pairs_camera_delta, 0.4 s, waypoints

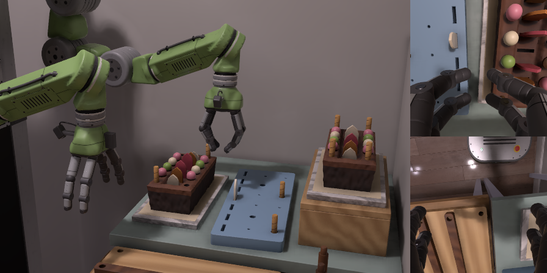R -231 115 1127, 0 95 32, 36 -30 89, 126, tips 18 -74 147, 18 74 147, -18 74 147, -18 -74 147. L 42 22 1338, -4 97 23, -97 -9 24, 19, tips 18 17 147, 18 -17 146, -18 -17 146, -18 18 147. Base. Camera 587, 0 -95 -32

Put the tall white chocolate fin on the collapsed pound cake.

R: position x=+0 y=+0 z=+0 rotation rx=+0.1 ry=+0.0 rz=+0.0 | L: position x=+29 y=+62 z=-69 rotation rx=-9.0 ry=-2.3 rz=+0.7 grip=-1 index index_x=+0 index_y=+1 index_z=+0 middle middle_x=+0 middle_y=-1 middle_z=+0 ring ring_x=+0 ring_y=+0 ring_z=+0 | base forward=+0 left=+0 turn_left=+0.0
